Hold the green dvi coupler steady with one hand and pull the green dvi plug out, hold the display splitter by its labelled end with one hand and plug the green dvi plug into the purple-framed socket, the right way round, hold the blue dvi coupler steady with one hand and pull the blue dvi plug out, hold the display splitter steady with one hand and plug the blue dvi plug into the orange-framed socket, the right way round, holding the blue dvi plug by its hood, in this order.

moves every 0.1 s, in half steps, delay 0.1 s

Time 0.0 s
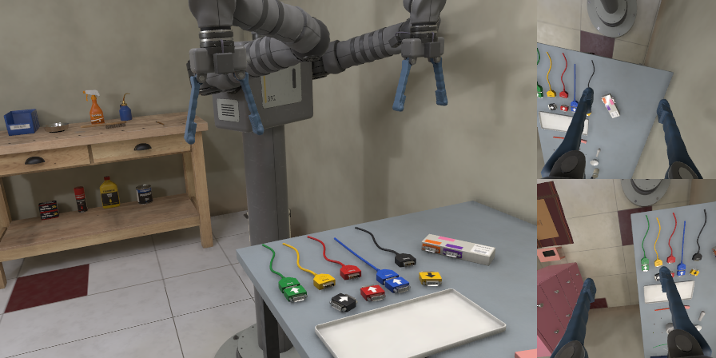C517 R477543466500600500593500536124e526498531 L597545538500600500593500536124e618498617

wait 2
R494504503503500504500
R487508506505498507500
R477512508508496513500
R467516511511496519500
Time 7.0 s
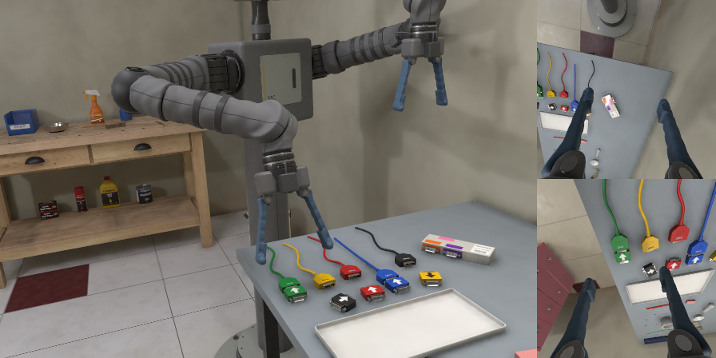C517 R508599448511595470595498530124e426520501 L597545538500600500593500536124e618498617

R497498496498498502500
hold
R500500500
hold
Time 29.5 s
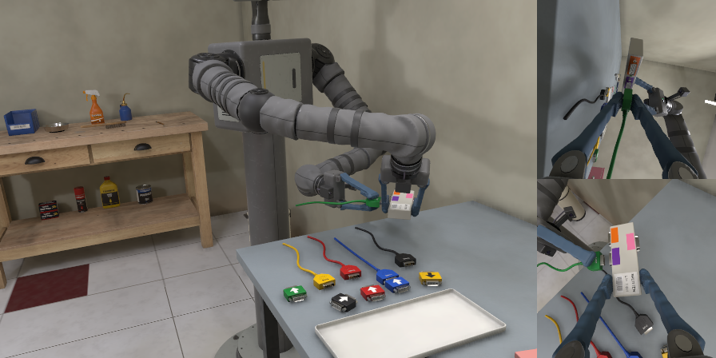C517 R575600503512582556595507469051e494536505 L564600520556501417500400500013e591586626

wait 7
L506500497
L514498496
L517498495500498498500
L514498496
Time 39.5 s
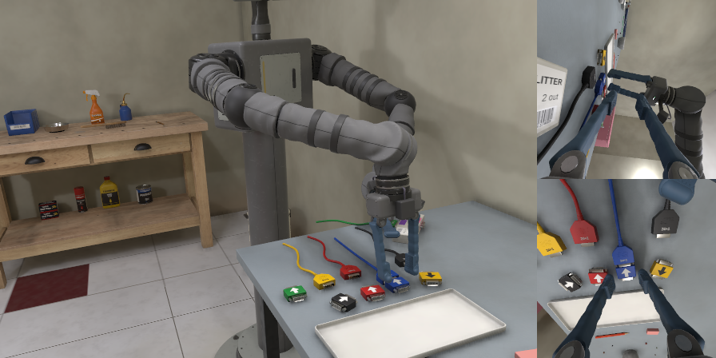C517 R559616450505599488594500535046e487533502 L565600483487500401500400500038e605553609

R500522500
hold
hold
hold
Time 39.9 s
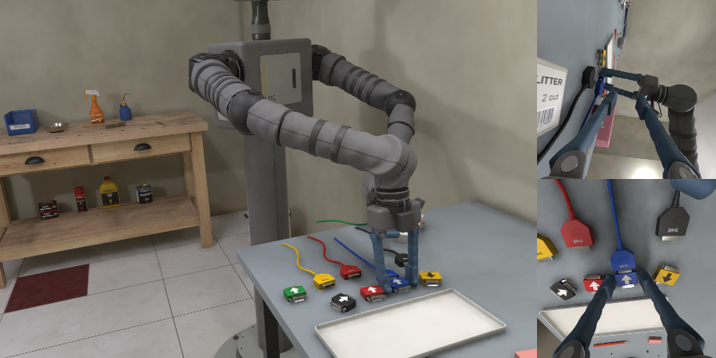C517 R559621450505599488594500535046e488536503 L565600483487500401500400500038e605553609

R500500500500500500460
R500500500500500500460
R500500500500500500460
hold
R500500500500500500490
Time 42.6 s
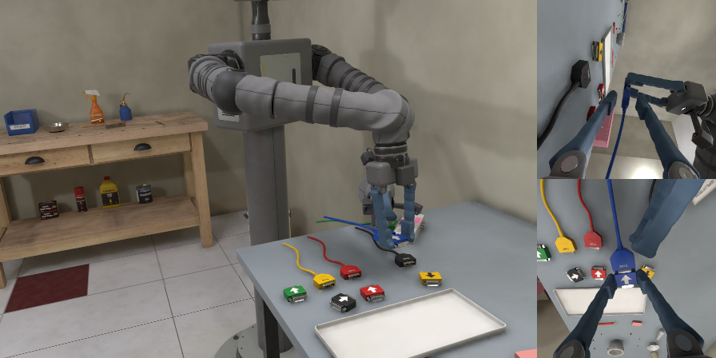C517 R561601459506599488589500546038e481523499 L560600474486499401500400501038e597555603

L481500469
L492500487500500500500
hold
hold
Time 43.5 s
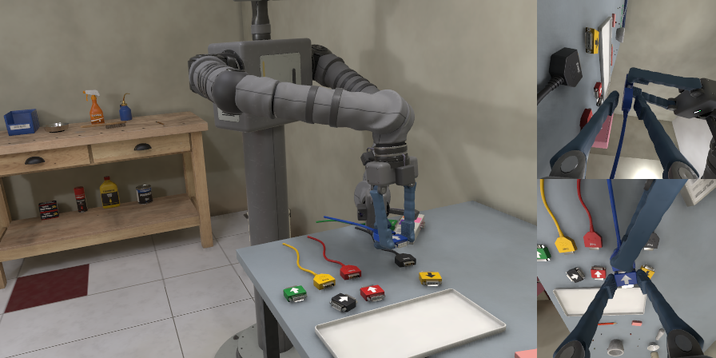C517 R561601459506599488589500546038e481523499 L555600468486499401500400501019e589555598

hold
L499500504
L494500513
L489500522
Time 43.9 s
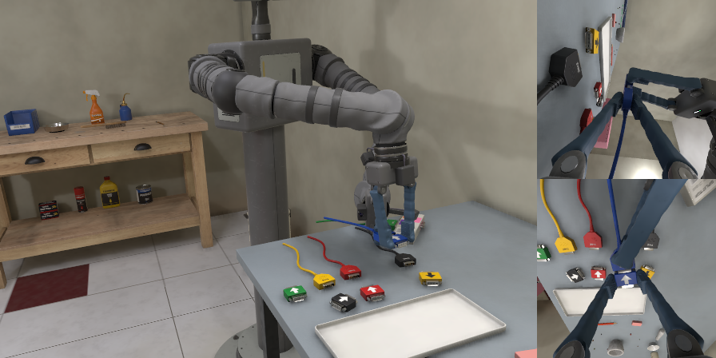C517 R561601459506599489589500546038e481523499 L555600468486499401500400501013e589555598

L486500526
L482502529
L480502529
L490502524
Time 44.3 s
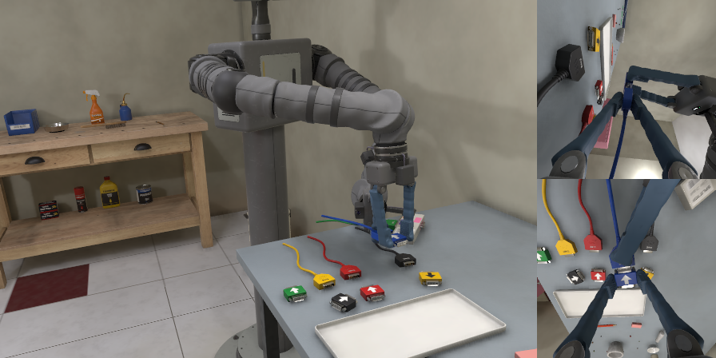C517 R561601459506599489589500546038e481523499 L554600471486499401500400501014e592556600

L496498511
L497500507
hold
hold
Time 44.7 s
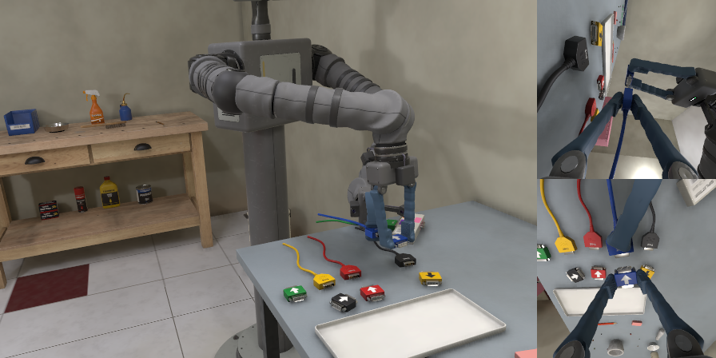C517 R561601459506599489589500546038e481523499 L552600474486499401500400501013e594556601

hold
R498514490500504500500 L504490526500490500500e520498513
R497532478500508500500 L511480555500478500500e535504529
R494554464500514500500 L515470583500466500500e546518546
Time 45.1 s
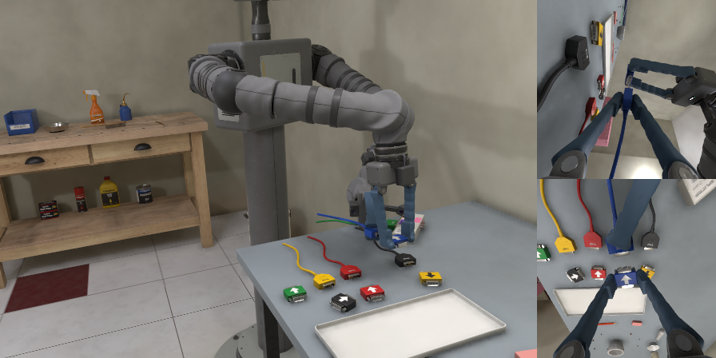C517 R561601458506599488589500546038e481524499 L552600475487499401501400501013e595556602

R491568457498518498500 L519466596500460500500e537536555
R492570461498516498500 L518462604500456500500e525550557
R494564475498510498500 L519460608500454500500e511562557
R498554488 L519460608498454498500e495572556
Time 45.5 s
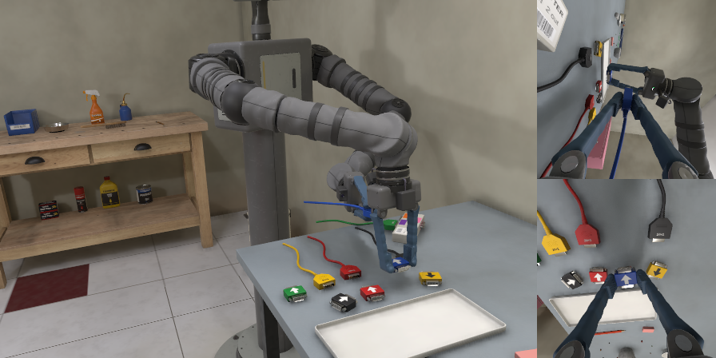C517 R559612452505599488593500537038e486530501 L555594492510500400500400500013e602561611

R499542496 L521462606498454498500e480580554
R500524500 L519466596498458498500e471576547
R500510500500500500510 L515472581498464500500e468566539
R500502500500500500508 L510482551498476500500
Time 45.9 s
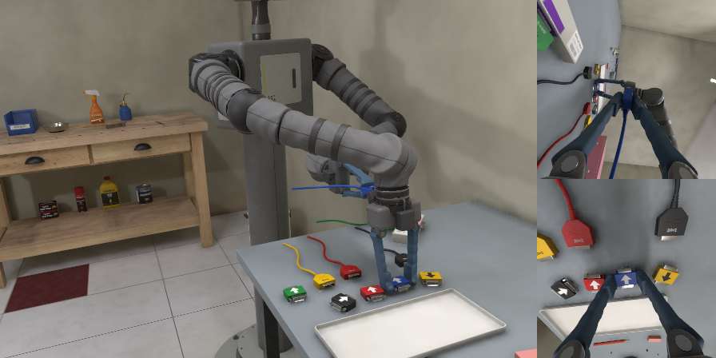C517 R559620450505599488594500535038e488535503 L558587511536500407500400500013e601573621

L506492523
hold
hold
hold
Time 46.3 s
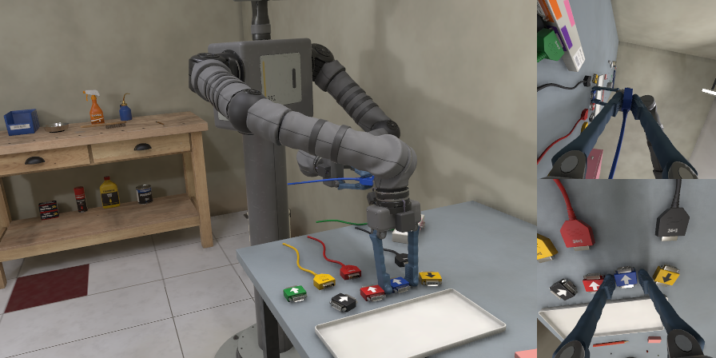C517 R559621450505599488594500535046e488535503 L559585518545500411500400500013e598579624

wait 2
R500480500
R503458504502502500503
R509440521508508501500
R517442546516516501506 L500500502
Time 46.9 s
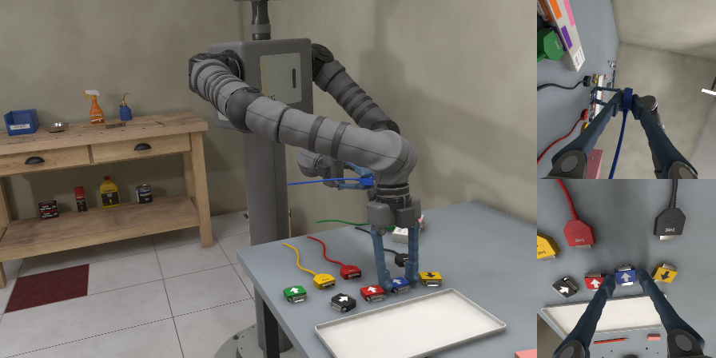C517 R559617450505599488594499535046e487534502 L559585518545500411500400501013e598579624

R525458567523524503500
R529480582527530504504
R532494590531532503500
R535498592531534503504
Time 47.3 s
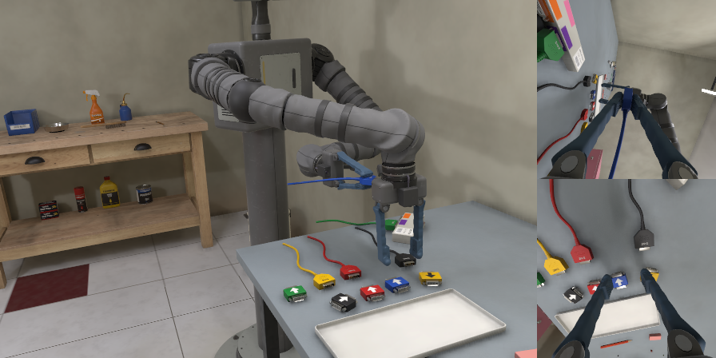C517 R563609461503600499598497522056e490529502 L559585518545500411500400501013e598579624

R532498590533534503500
R534498590533532503503
R534498590533532503500
R535496592531532503504
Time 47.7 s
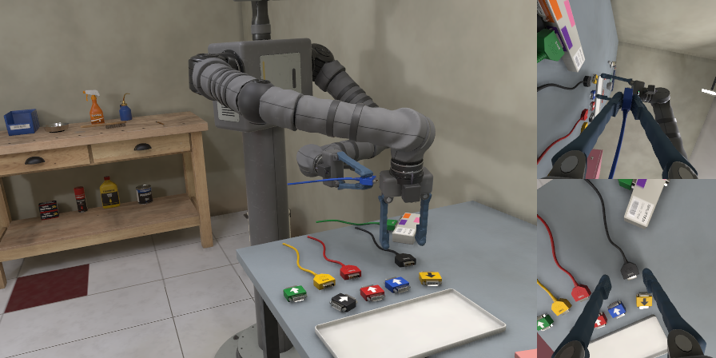C517 R569609478503598518600497500063e495531505 L559585518545500411500400501013e598579624

R534496590531534503500e507528509
R534498590531532503504
R534498590531532503500
R534496590531532503503
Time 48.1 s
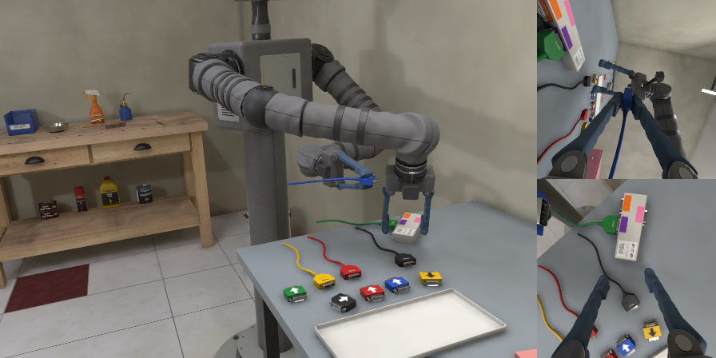C517 R575608494506593536598501479071e497535506 L559585518545500411500400501013e598579624

R533496582529530502500
R530496572526528500500
R520498548518518499500
R508498525510510500500
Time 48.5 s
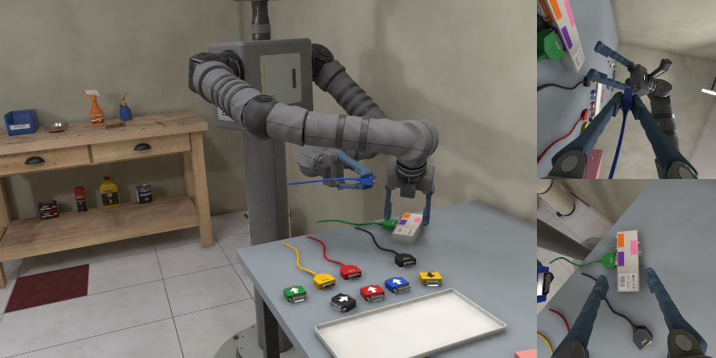C517 R581608510513586550592509461074e496541507 L559585518545500411500400501013e598579624

hold
hold
R502500500
hold
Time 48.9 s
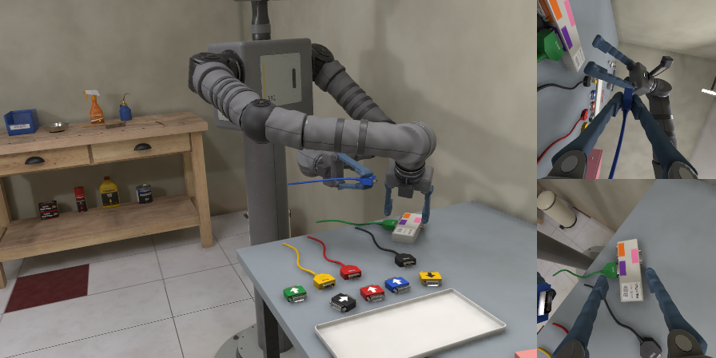C517 R582608513515583553590511458074e495542507 L559585518545500411500400501013e598579624

hold
R500500500
hold
R500502500
R500514500
R500526502
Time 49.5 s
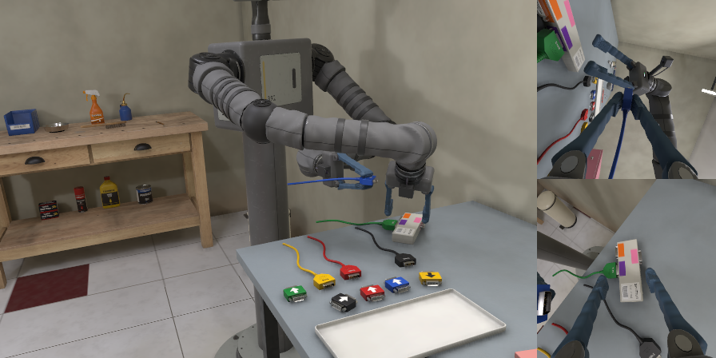C517 R583608513515583553590511458074e495542508 L559585518545500411500400501013e598579624

R500538502
R500544500
R500544500
R500538500
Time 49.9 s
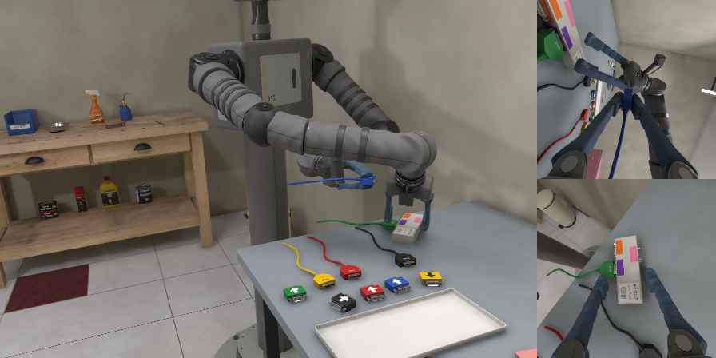C517 R583614513515583553590511458074e497545509 L559585518545500411500400501013e598579624

R502522500500500498500
hold
R500502500
hold
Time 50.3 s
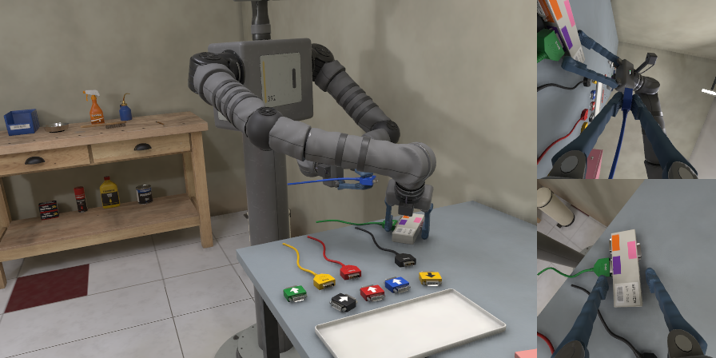C517 R583619513515583554590510458074e498547510 L559585518545500411500400501013e598579624

hold
R500500500500500500460
R500500500500500500460
R500500500500500500460
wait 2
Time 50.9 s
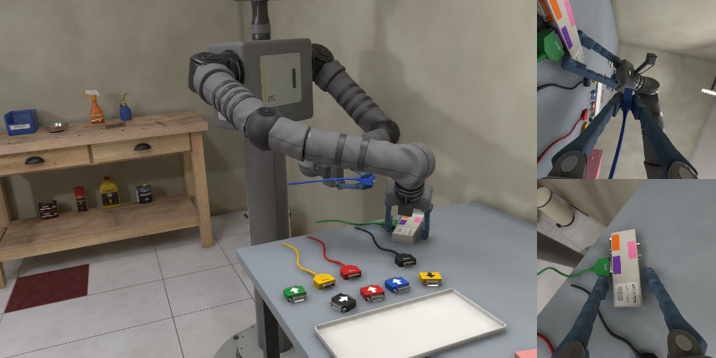C517 R583619513516583553590510458074e497547510 L559585518545500411500400501013e598579624

R500500500500500500460
R500500500500500500490
R500500500500500500490
R500498500500500500490
R500482500
R497462496
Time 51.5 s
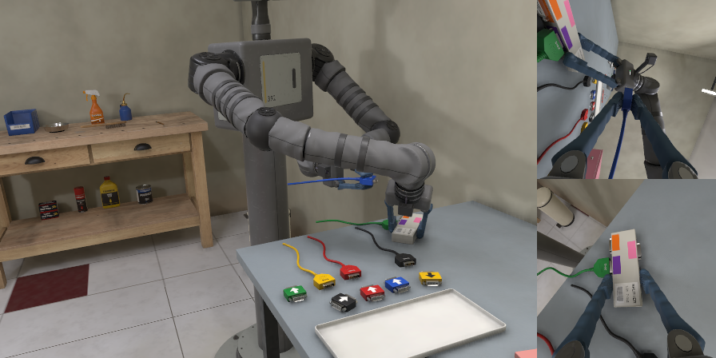C517 R583619513516583553590510458051e497547510 L559585518545500411500400501013e598579624

R491438481
R480426461
R466424437502498500500
R457430420
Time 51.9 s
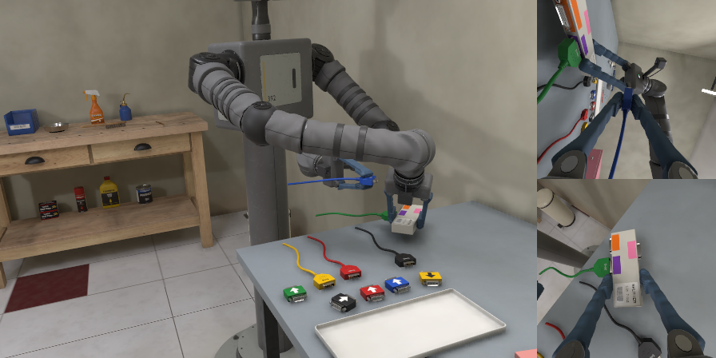C517 R581609510516583553590510458051e495542507 L559585518545500411500400501013e598579624

R452434412500498502500
R454436414500498502500 L500502498
R461446429 L497514492
R472460448500498500500 L496526485
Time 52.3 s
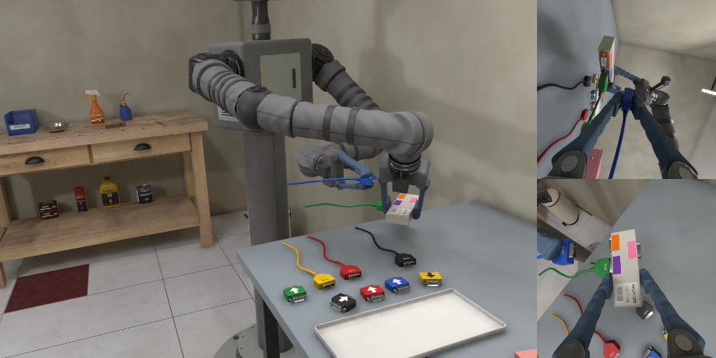C517 R573597495515583554591510459051e493533505 L559585518545500411500400501013e598579624

R483476470 L503536477
R492488485 L512538472
L520528475
L521512480
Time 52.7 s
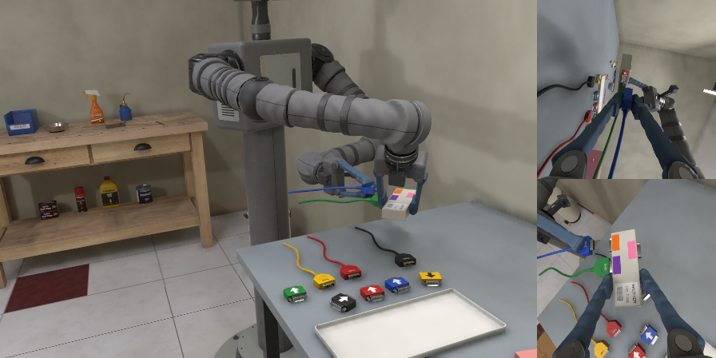C517 R569592488514583554591510460051e495529504 L560591514546499411500400501013e595579623

L517502489
L511500494
hold
L504498499
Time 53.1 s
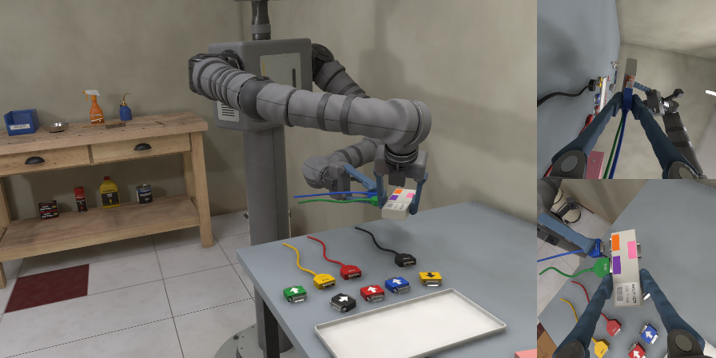C517 R569592487514583553591510460051e495529505 L563592511545500411500400501013e596578622

hold
hold
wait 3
R500498498
hold
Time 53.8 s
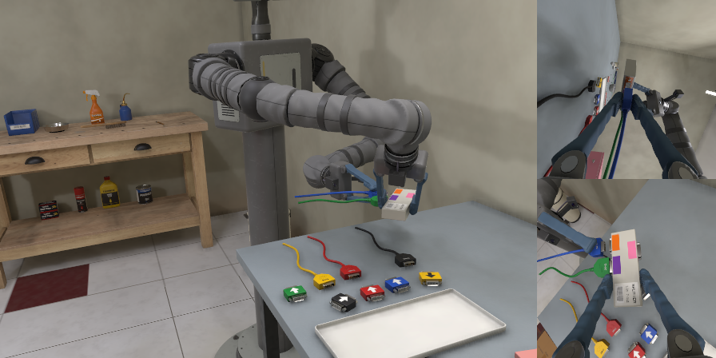C517 R569592487514583554591510460051e495529505 L563592511545500411500400501013e597578622

hold
hold
L504502497502500498500
L509502495e507490493
L513502492
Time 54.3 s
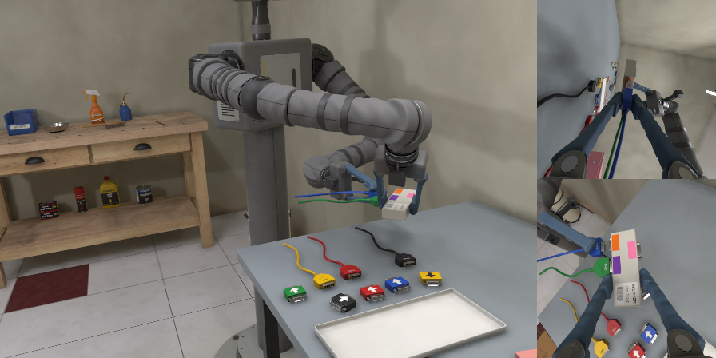C517 R569592487514583554591510460051e495529505 L563592511545500411500400500013e597578622

L513500492
R498500502502498500500 L511502494
R496500503502496502500 L508500497
R494500503 L506500497
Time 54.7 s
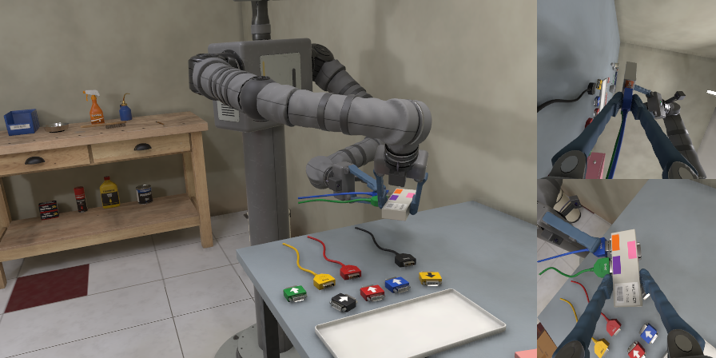C517 R569592487514583554591510460051e495529505 L565593510545500411499400500014e598576621

R493498505500494502500 L505500495
R491498505
R491498507502492502500 L507500495
R489500508502492502500 L509500493
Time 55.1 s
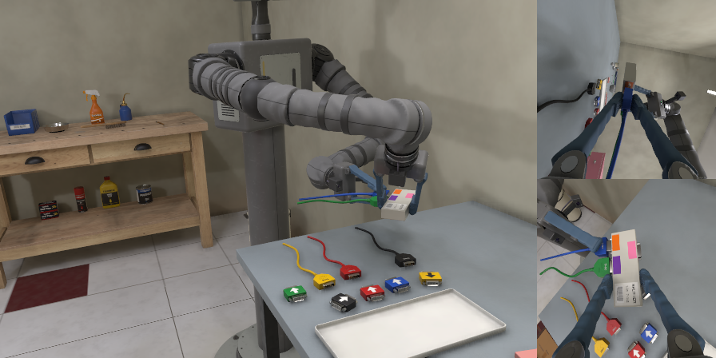C517 R569592487513583553591511460051e495528505 L565593510545500411499400500013e598576621

R489500510502490502500 L513500492
R487500510502488502500 L515500490
R488500512505486503500 L517498489
R488500514505484505500 L518498487
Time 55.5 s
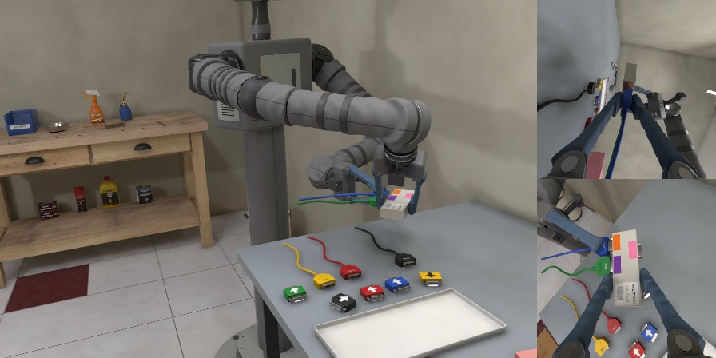C517 R568591487513583554592510462052e495528504 L565593509545500411500400500013e598576621

R488502516505482507500 L521498489
R490502516503484506500
L517496489
hold
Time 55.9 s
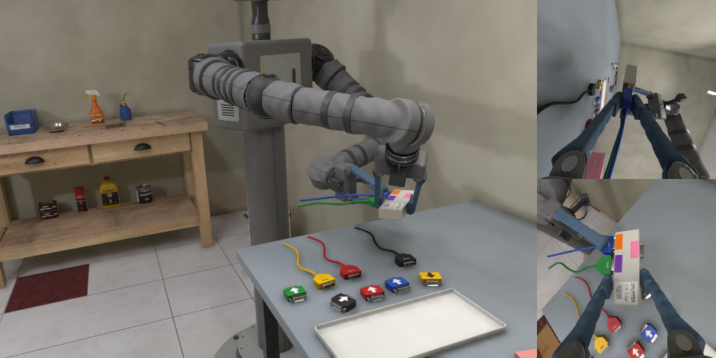C517 R567591487510583555593513465053e499528506 L566593509545500411500400500013e598576621

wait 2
R494502511502492502500 L511498492
R495502507502496502500 L507498495
R498500502500498500500 L504500497500500500500
R500500500500500500500 L498500500
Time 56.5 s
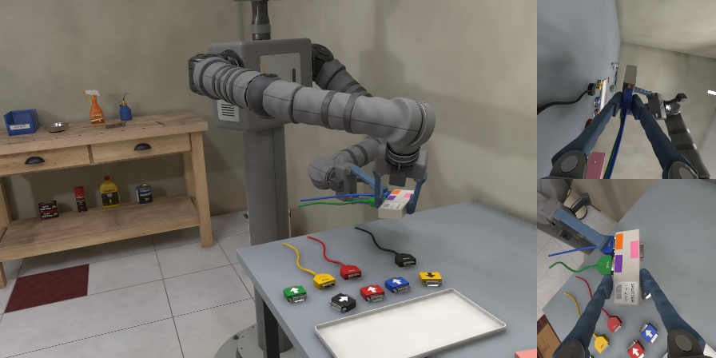C517 R567591487510583555593513465053e499528506 L566593509545500410500400500013e599576621

R500498500 L494500503
L491500505
L494500503
L500500500
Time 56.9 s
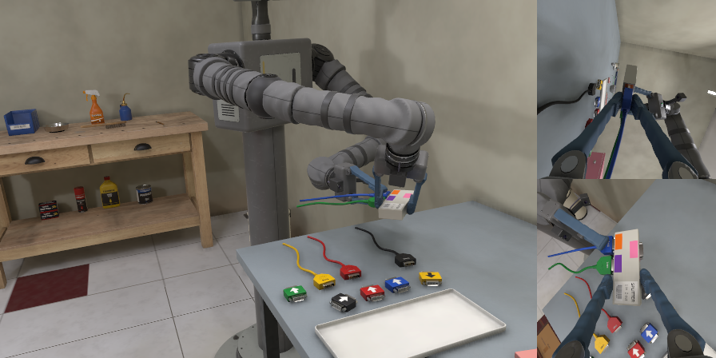C517 R567591487510583556593513465053e499528506 L566593509545500411500400500014e598576622

L504500497
hold
hold
hold
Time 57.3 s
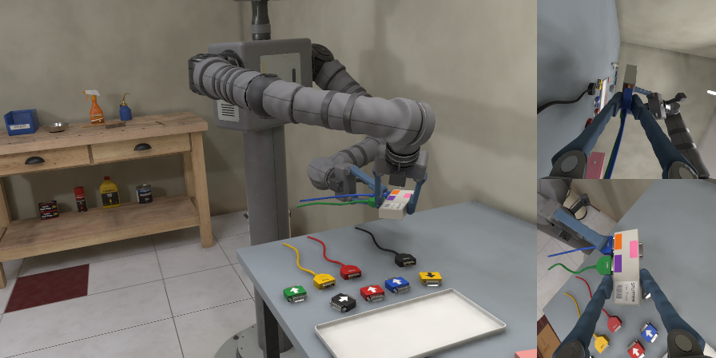C517 R567591487510583555593513465052e499528506 L566593509545500411500400500014e598576622

L500500500500500500524
hold
hold
hold
hold
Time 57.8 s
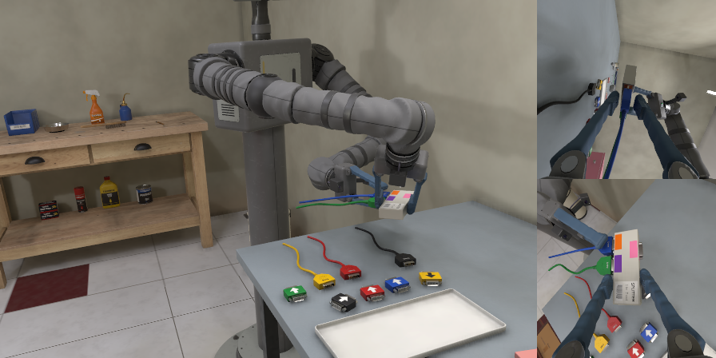C517 R567591487510583555593512465052e499528506 L566593509545500411500400500037e598576622

hold
L501500504
L499498520e509498509
L497498543
L495498572
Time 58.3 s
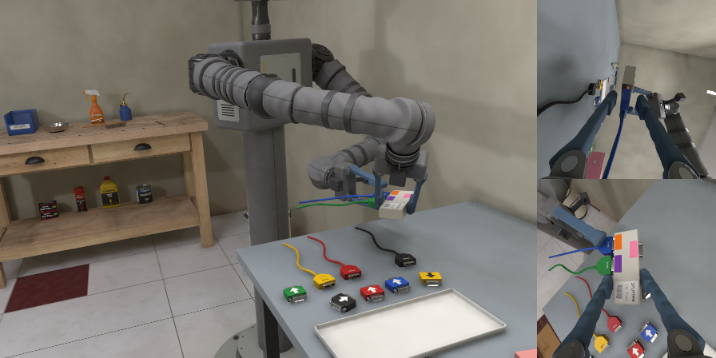C517 R567591487510583555593512465052e499528506 L566593511545500411500400500038e599576622

R502502502 L494496592500500500509
R513514508502508500500 L487476601500500500500e526518561
R531530515502516502500 L483452596500500500519
R548550525504524501500 L477432587
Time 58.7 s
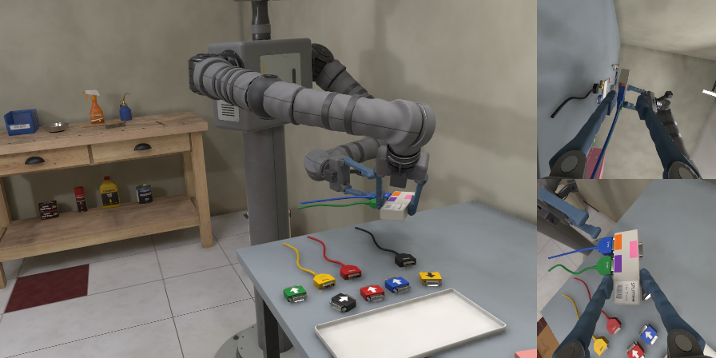C517 R569593488511583555592513463052e499528507 L564590528544500410500400499047e603579632

R566566532506530501500 L478426576498498500506
R572574535506534501500 L482434564e501510522
R570576534504534501500 L485450547
R550570525502526500500 L492470528
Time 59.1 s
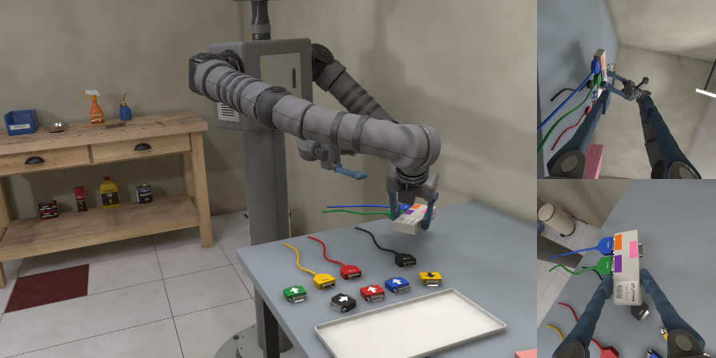C517 R580605494520581555583516447052e504536510 L560578541544501410500400499061e605581639

R530562513502516500500 L496486511500500498500
R513550504 L498496502
R504540501
R500524500
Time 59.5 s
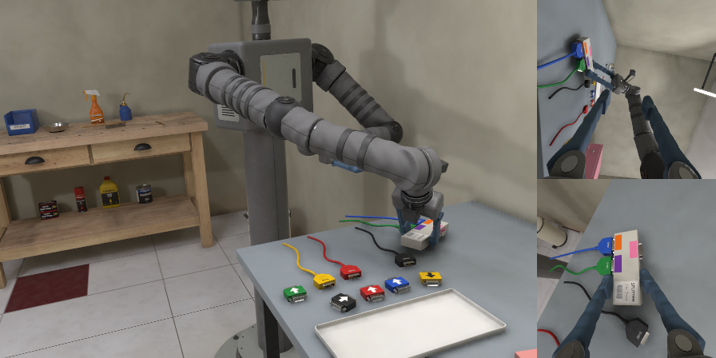C517 R586616496525580554578516439052e509542516 L559575543544500410500400499061e605582639

R500512500498500498518
hold
hold
hold
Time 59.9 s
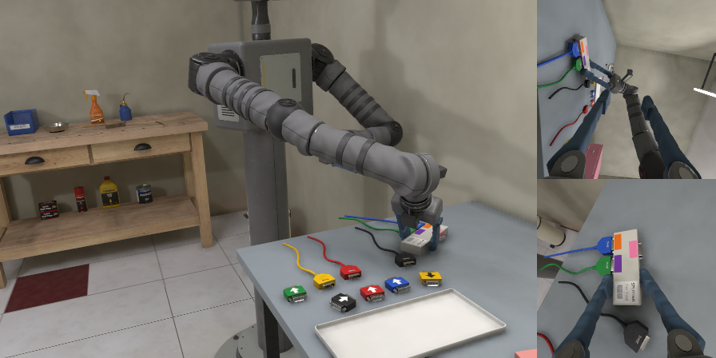C517 R585618496526581553578515439052e510544517 L559575543544500410500400500061e605582639

hold
hold
hold
hold
R500478500
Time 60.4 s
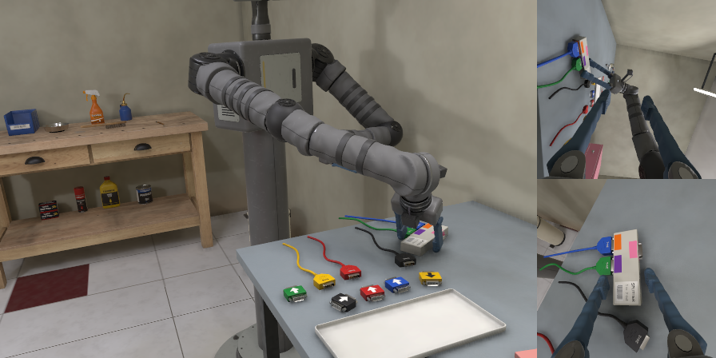C517 R585618496526581553578515439070e509544517 L559575543544500410500400500061e605582639

R498454500500500500504
R488422498
R476402500502500500514
R455394499e407466446
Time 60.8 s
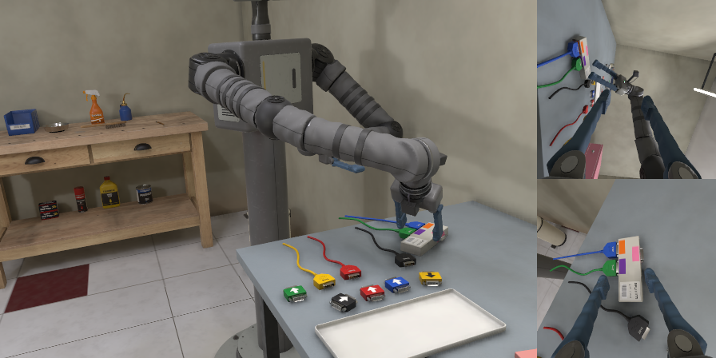C517 R584609496526581553578515439077e503541511 L559575543544500410500400500061e605582639

R439398499502500500506e403468450
R439416499e415474463
R451436500
R472464500
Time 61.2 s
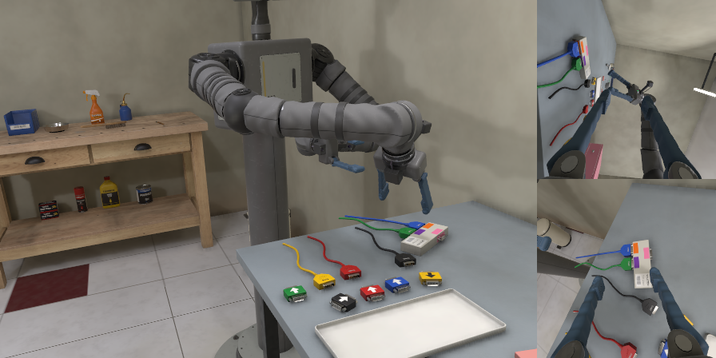C517 R575591496526581552578515439090e486535502 L559575543544500410500400500061e605582639

hold
hold
hold
hold
